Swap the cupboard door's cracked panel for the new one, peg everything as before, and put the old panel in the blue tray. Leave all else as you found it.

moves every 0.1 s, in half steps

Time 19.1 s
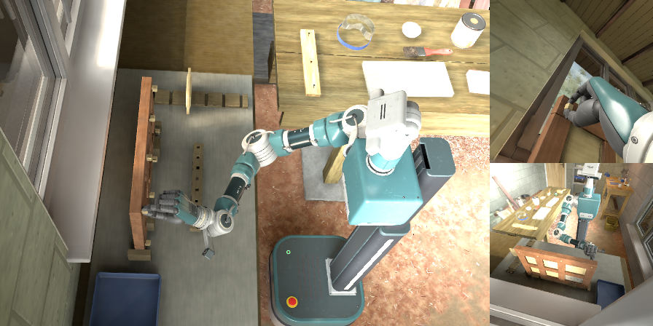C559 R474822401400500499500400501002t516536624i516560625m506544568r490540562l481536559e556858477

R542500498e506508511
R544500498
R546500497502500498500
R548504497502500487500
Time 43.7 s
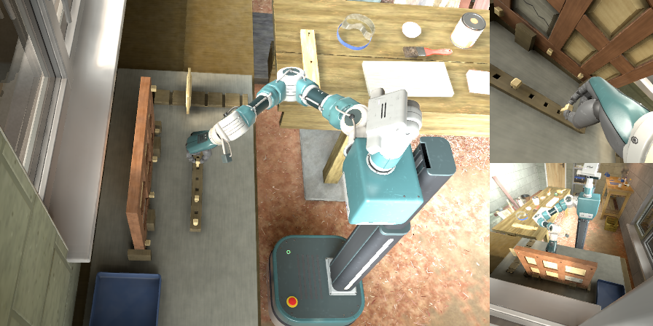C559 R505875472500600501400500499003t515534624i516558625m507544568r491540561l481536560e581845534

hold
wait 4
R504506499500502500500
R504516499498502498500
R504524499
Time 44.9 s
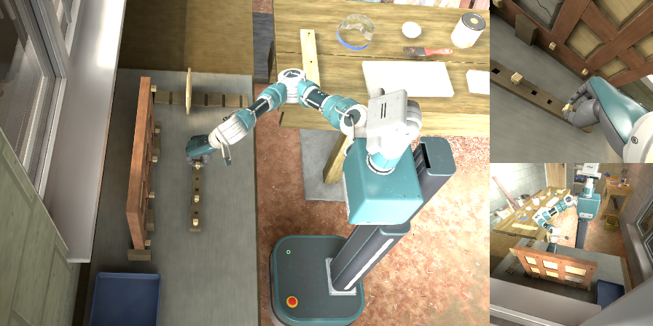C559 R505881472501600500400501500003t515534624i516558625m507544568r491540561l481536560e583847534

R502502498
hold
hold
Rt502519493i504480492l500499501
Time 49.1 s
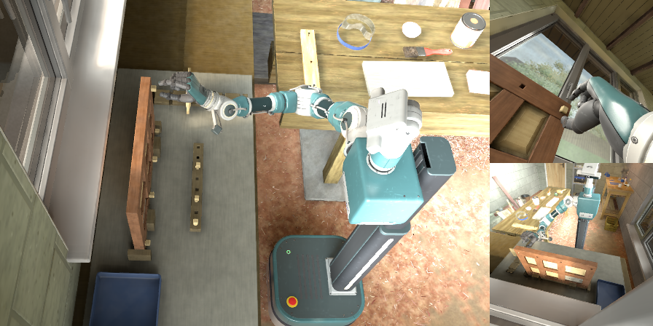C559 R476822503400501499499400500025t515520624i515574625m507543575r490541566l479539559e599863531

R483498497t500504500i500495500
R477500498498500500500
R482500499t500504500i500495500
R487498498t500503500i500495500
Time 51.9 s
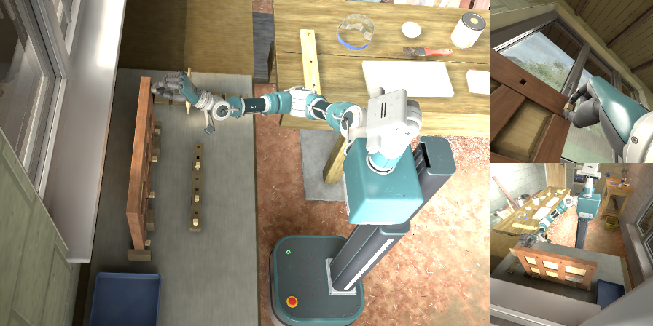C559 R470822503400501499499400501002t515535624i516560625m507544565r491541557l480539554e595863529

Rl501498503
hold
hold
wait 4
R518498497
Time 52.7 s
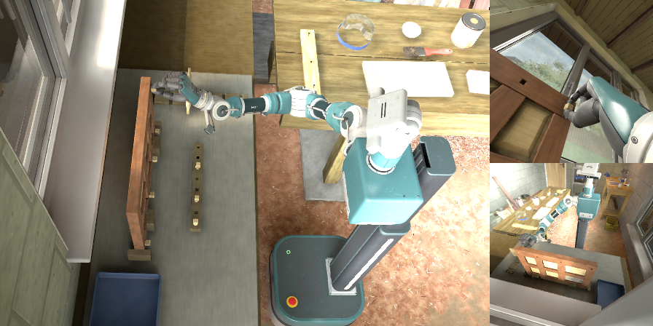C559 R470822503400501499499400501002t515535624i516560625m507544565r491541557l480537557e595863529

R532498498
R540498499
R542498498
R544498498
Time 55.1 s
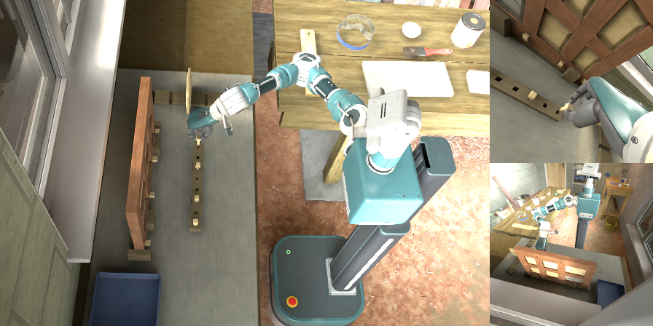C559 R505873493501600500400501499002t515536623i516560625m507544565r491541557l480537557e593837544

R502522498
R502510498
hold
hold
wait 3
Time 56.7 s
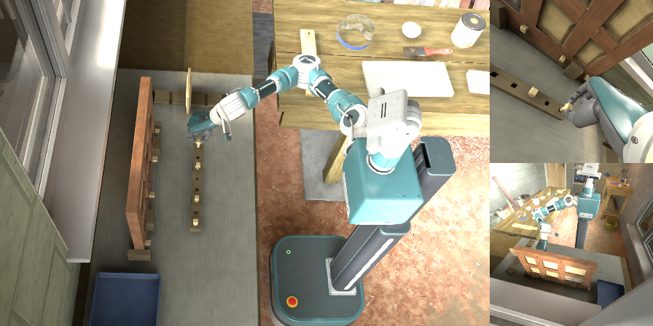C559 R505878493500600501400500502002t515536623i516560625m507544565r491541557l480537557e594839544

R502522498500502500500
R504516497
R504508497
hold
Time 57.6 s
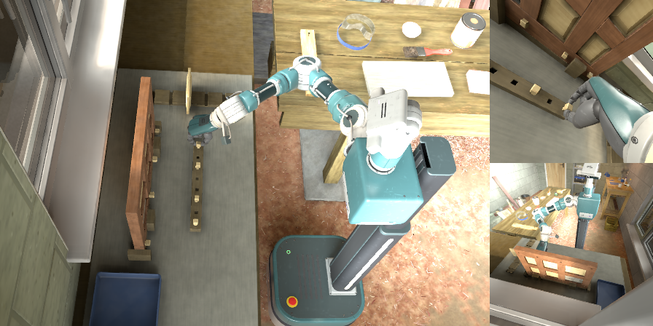C559 R505881493500600501400500503004t515534624i516561625m507544565r491541557l480536557e594840543

Rt500499500i500502500
Rt500498500i500502500l501500500
Rt500494500i500505500m500500502r500500502l501500501
R502496500t500488500i499511500m500498503l500501501
R502484500t500488501m500500506r500499506
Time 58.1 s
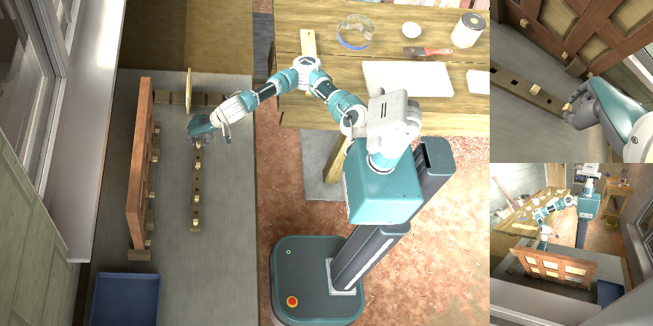C559 R505881493500600501400500503013t515528624i516568626m507543566r491541558l480537558e595840543

R502470498m499500506r499499504
R502460498m499501506l500501501
R502454502t500499500r500500502
R501448506r500500502
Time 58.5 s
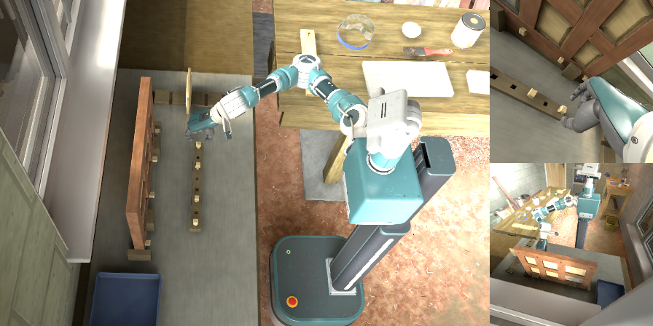C559 R505874493500600501400500503025t515519625i515574626m506543573r490540562l479538558e593838544

R501448508r500500502l500501501
R501456508r500500502
R503466506r500500502
R503478504
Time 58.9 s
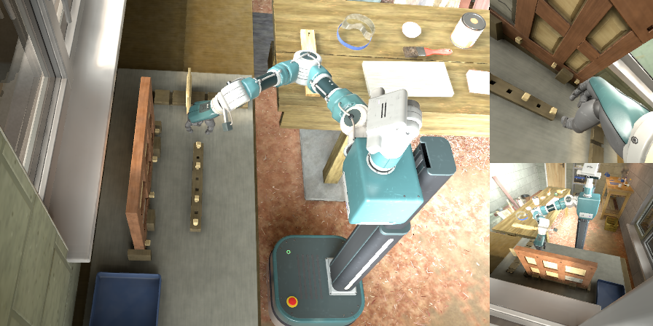C559 R505865495500600501400500503024t515520625i515574626m506543574r490540565l479539559e593835545

R502486500
hold
hold
hold
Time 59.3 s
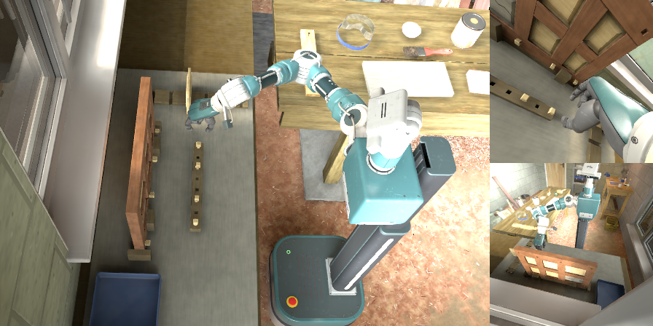C559 R505863495500600501400500503024t515520625i515574626m506543574r490540566l479539559e592835545

hold
hold
Rt500499500i500501500m500500501
Rt500492501i501509501m500499510r500500503l500500501
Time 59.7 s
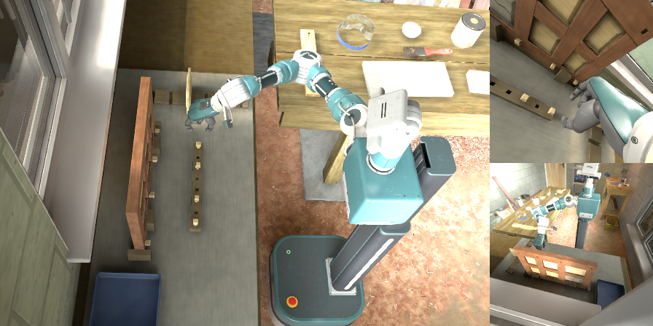C559 R505863495500600501400500503025t515519625i515575626m506543575r490540566l479539559e592835545

Rt500481501i501518501m499511532r499502527l501498514
Rt501476500i504526499m498540547r497527551l499509538
Rt500476497m498560538r497553550l494542546
Rt500485497i504511498m499551518r498562527l492564527
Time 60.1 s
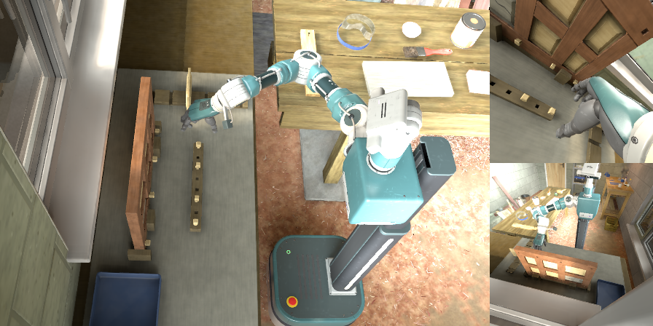C559 R505863495500600501400500503089t515492624i519602625m504589625r487577622l475562607e592835545

Ri502505498r500541505l495551506
Ri501503499m500509499r501516498l499525494
Rr500506499l500508496
Rl500505497
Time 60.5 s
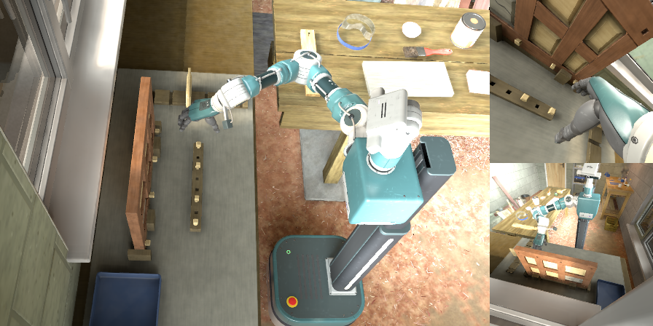C559 R505863495500600501400500503096t515487623i521606624m504606625r487605622l473600605e592835545

hold
hold
hold
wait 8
R498480490494498501500t500507501i500495501m500498500r500499500l499498501
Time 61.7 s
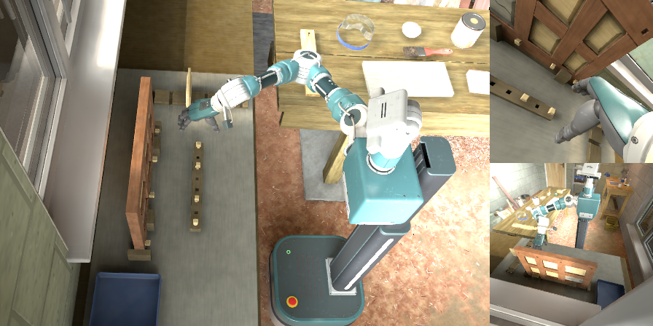C559 R505863495500600500400500503096t515488623i521606624m504606625r487607622l473602604e592835545

R494460479486496501500t500512501i500488501m500492500r500493500l500493503
R487436466474494501500t500516501i500485501m500487500r500489500l500489505e483490495
R483418454464494503500t500514500i501487500m500487500r500489500l500488503e476488492
R480398445458492504500t500513500i501488500m500488500r500489500l499494501
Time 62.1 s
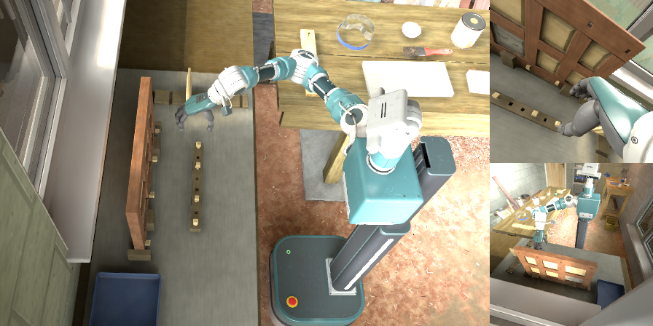C559 R501848487499598479400499499070t515506624i521588625m504592625r487595622l473587610e589833544

R478390439454490505500t500506500i500495500m500488500r500489500l500496500
R476386437452490503500t500505500i500495500m500495500r500489500l500498500
R474386438452490503500m500495500r500496500
R472388436452490503500t500507500i500496500m501500500r500496500
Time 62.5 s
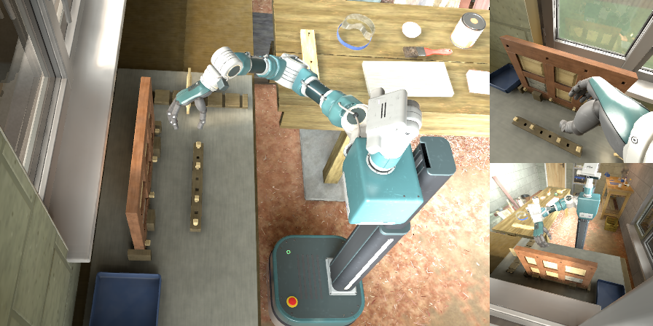C559 R495823473500585447400495492056t515512624i521582625m504583625r487584622l473584609e578833537

R466394437454492505500t500501500i500499500m500498500
R439408448460494503500t500505500i500496500m500498500
R411428462470496504500t500498500i500501500
R390456476484498501500t500498500i500501500m500499500
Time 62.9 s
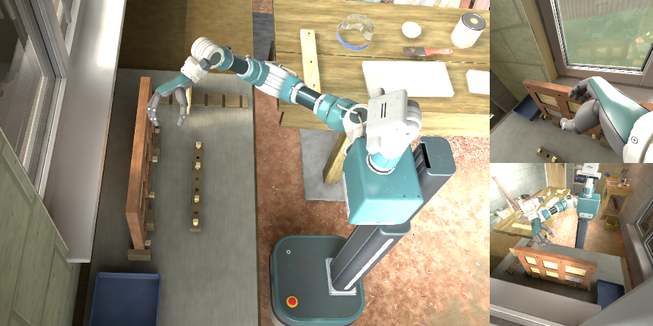C559 R480805462501568427401491490051t515515624i521580625m504581625r487582622l473584609e564831525

R388480486
R413510494
R445536498
R474546503500502502500
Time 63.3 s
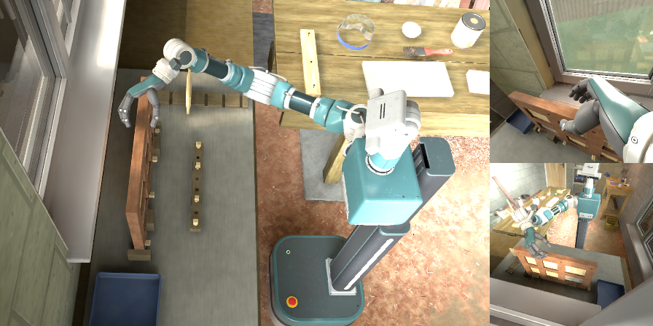C559 R463808461502567426401491489054t515513624i521581625m504581625r487582622l473584609e553825513

R494542501
R502530500
R504518497
hold
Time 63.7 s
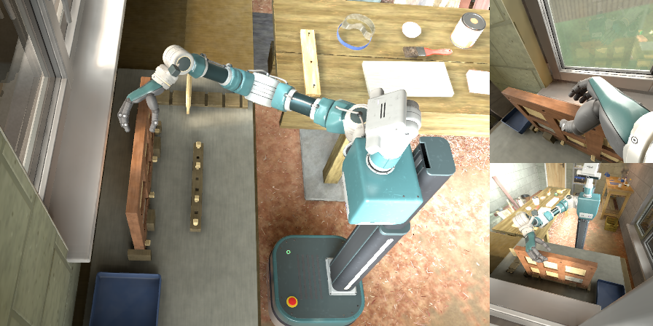C559 R463814462501567426401490490054t515513624i521581625m504581625r487582622l473584609e555829514

hold
R502500498
hold
hold
R504498497
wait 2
R504512497t500503500i500497500m500497500r500497500l500498500
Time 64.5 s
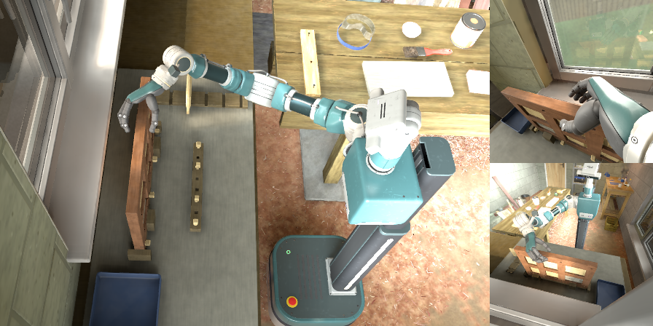C559 R463814461501567426401490490054t515513624i521581625m504581625r487582622l473584609e555830514

R506524497500498500500t500505500i500495500m500495500r500495500l500496500
R506524497t500505500i500495500m500495500r500495500l500496500
R504514497t500504500i500495500m500495500r500494500l500496500
Rt500504500i500495500m500495500r500494500l500496500
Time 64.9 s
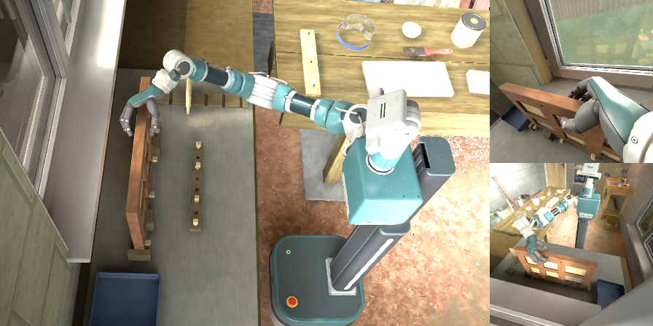C559 R463819461502567426401490489042t515518624i521575625m504575625r487575622l473578609e556832514

Ri500495500m500495500r500494500l500496500
R502502498t500504500i500495500m500495500r500494500l500496500
Rt500504500i500495500m500495500r500494500l500496500
Rt500504500i500495500m500495500r500494500l500496500
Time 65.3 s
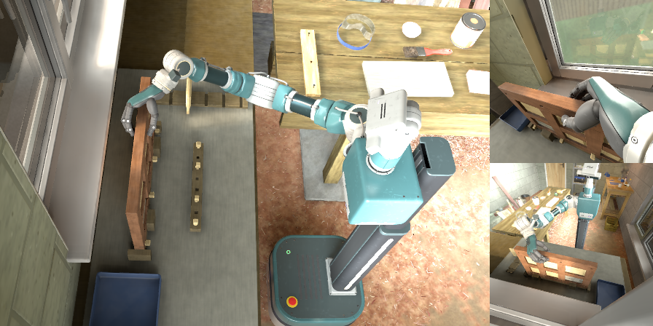C559 R463819461502567426401490489031t515523624i521569625m504568625r487567622l472573609e556832514

Rt500504500i500498500m500495500r500494500l500495500
R504500497t500504500i500501500m500495500r500494500l500495500
Rt500499500m500495500r500494500l500495500
Rt501510498i500494499m500498499r500497499l500494500
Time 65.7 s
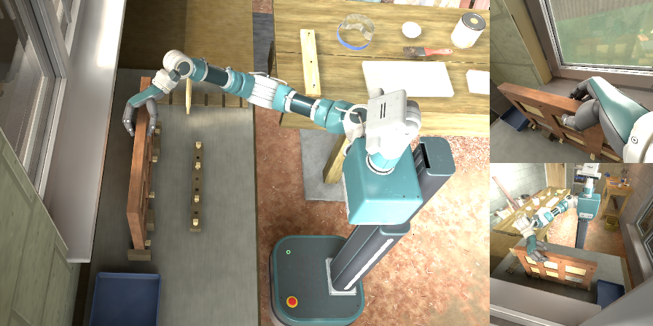C559 R463819461502567426401490489028t515524625i521569625m504565626r487562623l472568609e556832514

Rt502522494i499487497m500496498r500499499
Rt503531489i499484495m500494497r500501499
Rr501497499
Rt502529490i500484495m501491497r501494498l500498500
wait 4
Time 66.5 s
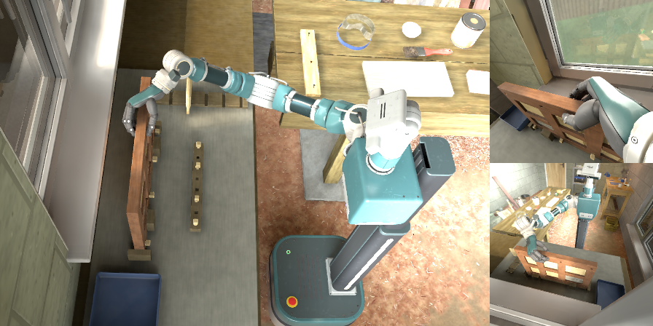C559 R463819461502567426401491489024t516526624i521566625m505564625r488562622l472562609e556832514

hold
hold
hold
Rl500504500
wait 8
R504492497
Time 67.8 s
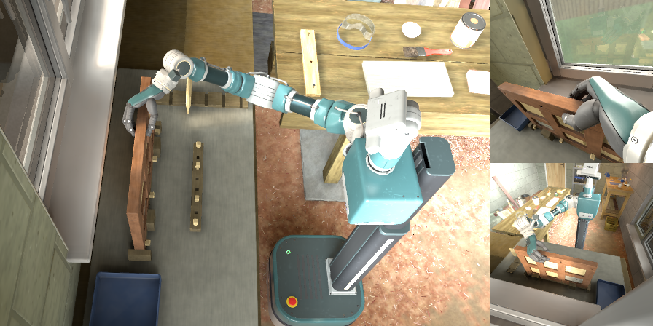C559 R463819461502567426401491489024t516526624i521566625m505564625r488562622l472566609e556832514

R504486497496500499500
R504482497
R504478497
hold
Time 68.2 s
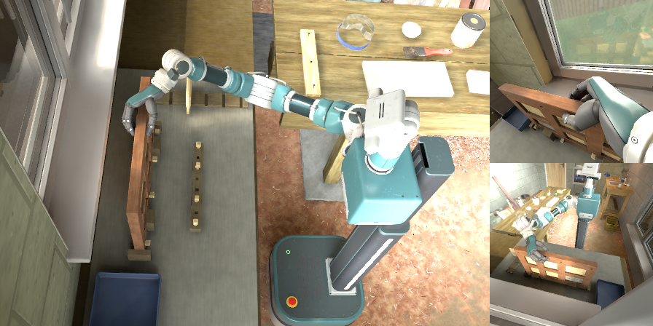C559 R463818461503567425401492489025t514526624i521566625m505564625r487562622l472566609e555832514

hold
hold
R506484499498500502500
hold
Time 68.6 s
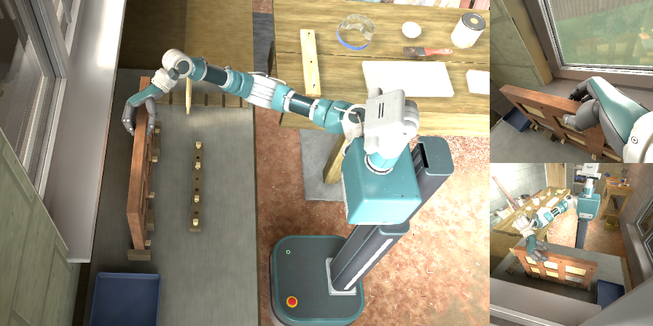C559 R463818461502566425401491489025t513526624i521566625m505564625r487562622l472566609e556832514

hold
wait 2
R504494499
R504500499
R504502499
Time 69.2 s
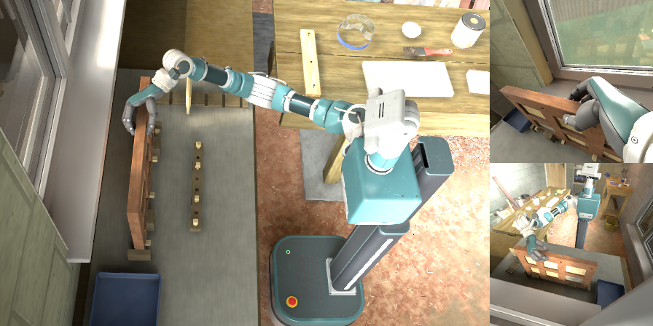C559 R463817461502566425401491489025t512526624i521566625m505564625r487562622l472566609e556832514

R504504499
hold
hold
R504504497t503523494i500488497m500494498r500496499
R504504497t501508498i500496499m500498499r500499500
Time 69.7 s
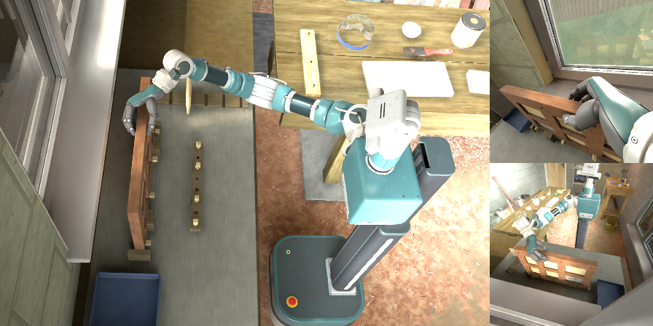C559 R463818461502566425401490489025t513525625i522566625m505564625r487562622l472566609e556832514

Rt500499500i500501500m500501500r500501500
Rt500499500m500501500r500501500l500502500
Rt500498500i500502500m500502500r500502500l500503500
Rt500498500i500502500m500502500r500503500l500504500
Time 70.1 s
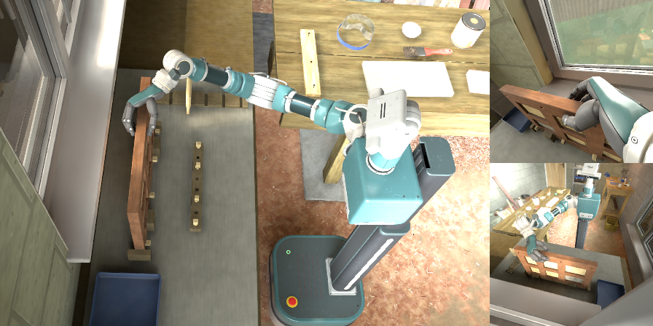C559 R463818461502566425401491489030t513523625i522569625m505567626r487564622l472568609e556833514

Rt500495500i500505500m500506500r500507500l500507500
R504500497502500500500t501491500i500511500m500511500r500509500l500512500
R503500495513504502500m500511500r500510500l501511500
R504498491525508501500i499506500r500510500
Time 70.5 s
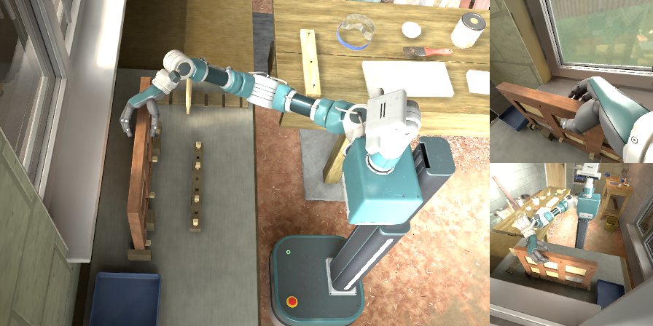C559 R463819461500570429401491490049t514515625i522579625m505578626r487575622l472580610e556832514

R506498487533508502500t501498500m499503500l500503500
R505500483537508501500
R503502483539510503500e489466496
R505502483541510502500e489464494
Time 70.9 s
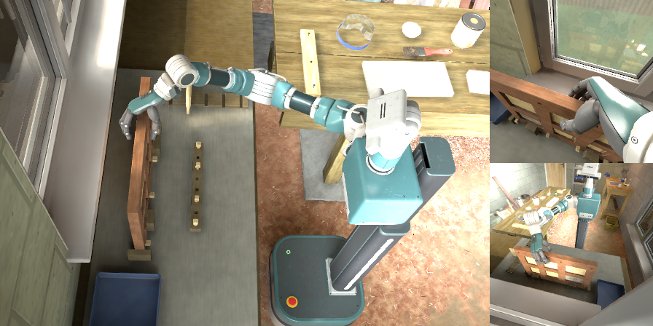C559 R463820459495587451400492495051t515514625i521580625m504579626r487580622l472582610e554826514

R505502485541510502500
R505502483539510503500
R503502485535508502500t500501500
R504502487529506503500
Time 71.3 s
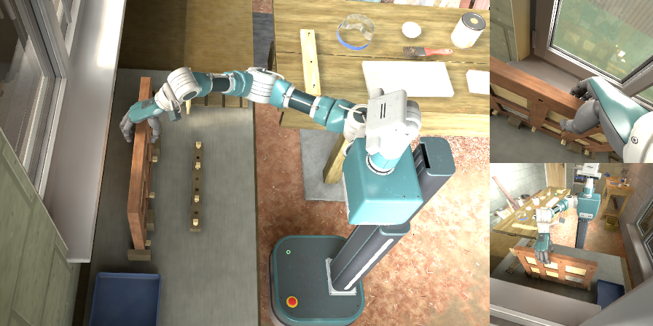C559 R463821457492597476400491499051t515514625i521580625m504579626r487580622l472582610e551819510

R504500491521504502500
R505500493512504500500
R503500495506502501500
R502500498
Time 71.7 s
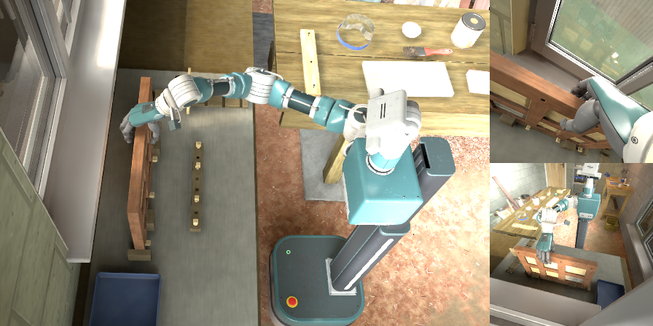C559 R464822457491598485400490500050t515515625i521580625m504579626r487580622l472582610e550817508

hold
hold
hold
R503510495t500505500i500495500m500494500r500495500l500497500
R503520493
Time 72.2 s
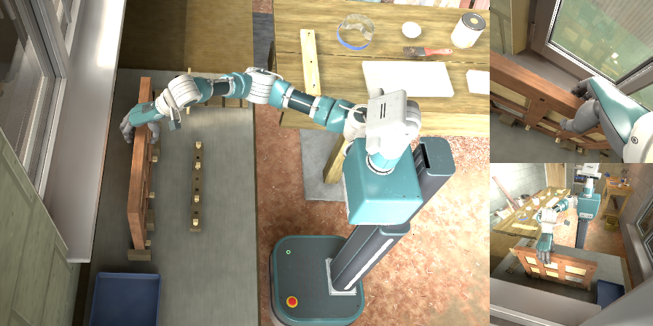C559 R464822457491598485400490500048t515515625i521579625m504578626r487579622l472581610e550818509

R503524493500502500500t500505500i500495500m500494500r500494499l500497500
R501518494498502500500t500505500i500495500m500494500r500494499l500497500
R503514495t500504500i500495500m500494500r500494500l500496500
R504508497t500505500i500495500m500494500
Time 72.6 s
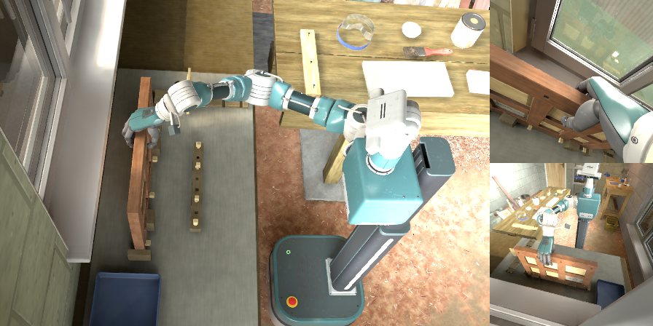C559 R463827456491598484400491501034t515522625i521572625m504570626r487571621l472577610e550821509

R504502497t500505500i500495500m500494500r500495500l501496500
R502500498t500505500i500495500m500494500r500495500l501496500
Rt500505500i500494500m500494500r500495500l500501500
Rt500505500i500494500m500494500r500495500
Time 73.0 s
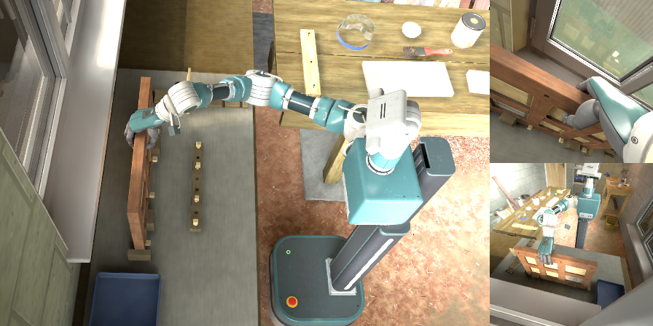C559 R463827456491598484400491501022t515527625i521565626m504562626r487565622l473573610e550821509

Rt500505500i500494500m500494500r500495500
Rt500500499i500500499m500494499r500495500
Rt500507498i500495499m500498499r500493500
Rt501519494i500490496m501496497r500498499
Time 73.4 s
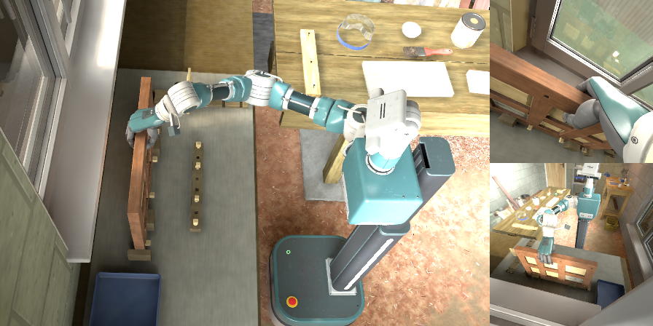C559 R463828456491598484400491501017t515529624i521563625m504558626r487560622l472576610e550821509

Rt503529489i500484495m501494496r501496499l501499500
Rt503530488i499483494m501492496r501495498
Rr501496498
Rt503527489r500495498
R504494497r500496498
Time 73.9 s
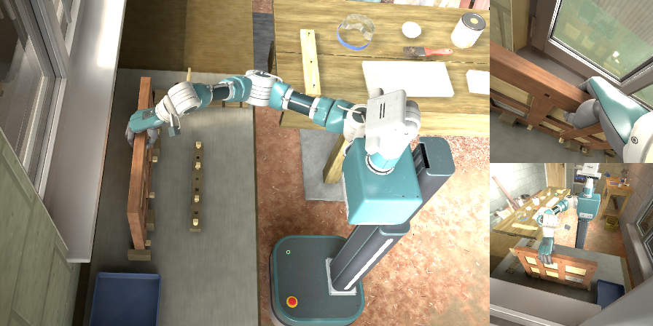C559 R463828456490598484400490501012t515533624i520561625m505558625r487559621l472575610e550821509

Rl499500500
hold
hold
hold
Rl501499500
hold
R506490497
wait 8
Rt504527489m500492497l500507500
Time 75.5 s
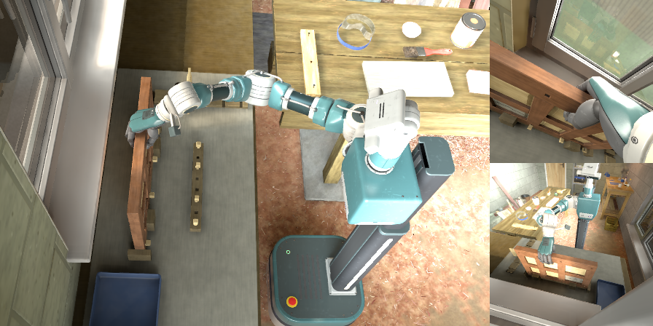C559 R463828456490598484400490501013t515532624i520562625m505558625r487559621l472575610e550821509

Rl500508499
Rl501510499
Ri500484494l500505499
Rl500498500
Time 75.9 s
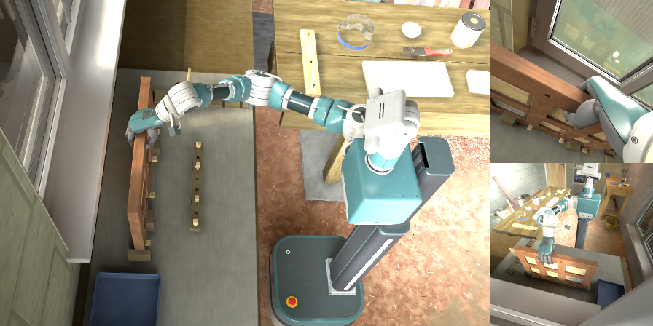C559 R463828456490598484400490501013t515533624i520562625m504558625r487559621l473585609e550821509

Rl499494501
hold
hold
hold
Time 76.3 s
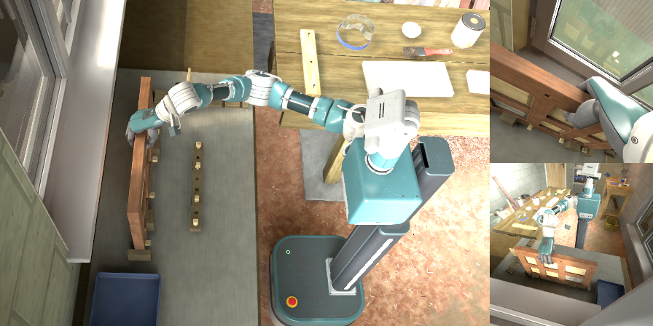C559 R463828456490598484400490501013t515533624i521562625m504558625r487559621l472579610e550821509

R514490497
R522490498500500502500
R522490498
R518490499500500502500
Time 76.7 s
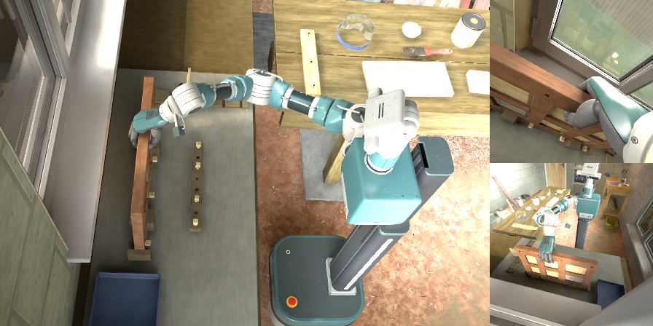C559 R466828456489598484401489501013t515533624i521562625m504559626r487559622l472579610e552822511

R514490497
hold
Rl501499500
Rl502499499
Rl503498499
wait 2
R512482498500502500500l500500501
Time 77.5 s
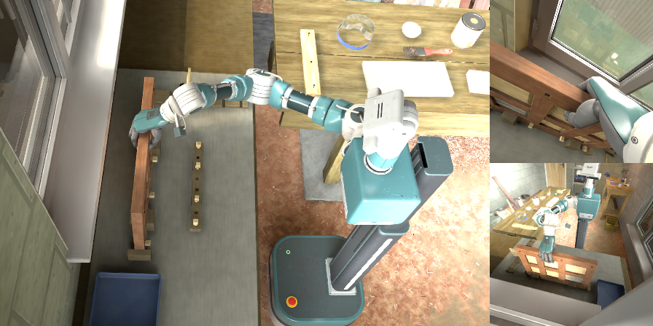C559 R466828456488598484401488500013t515534623i521563625m504559626r487560622l473578609e552823512

R510476498500502502500
R510472498
R512468498
hold
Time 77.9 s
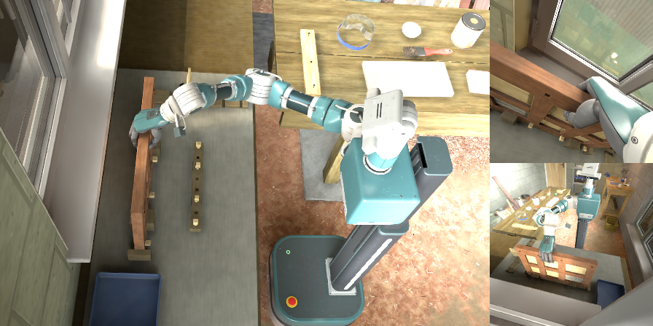C559 R466827456489598484401489501013t515533624i521563626m504559626r487560622l473579610e552822512

hold
hold
Rl499500500
hold
Rl498500499
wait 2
R510466498499500504500l501500500
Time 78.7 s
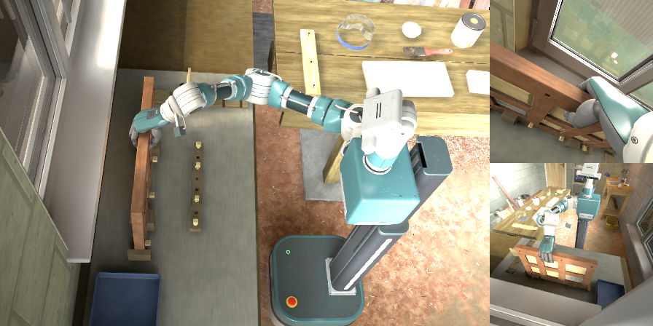C559 R466827456489598484401489501013t515534624i521564626m504560626r487561622l471579609e552822512

R510462498497500505500
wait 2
Rl501499501
Rl502496501
Rl502496501
hold
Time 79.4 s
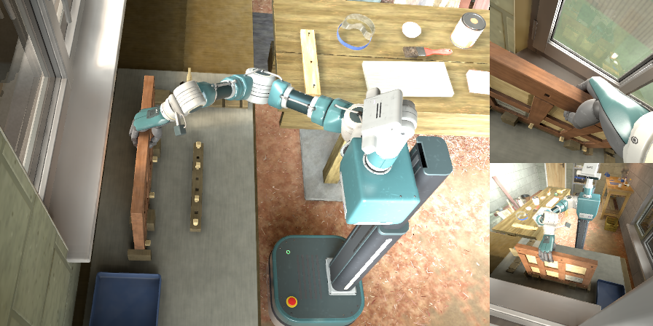C559 R466826456488598483401488500013t515533624i521564626m504558626r487560622l473578610e552822512

hold
R509468496493502505500l500500501
R508470499489502508500
hold
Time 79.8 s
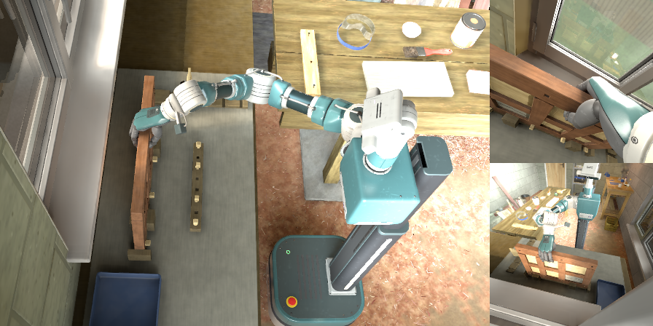C559 R466826456487597480401487501013t515533624i521564626m504558626r487560622l473579610e553823513

Rl498503499
Rl497504499
hold
Rl498502499
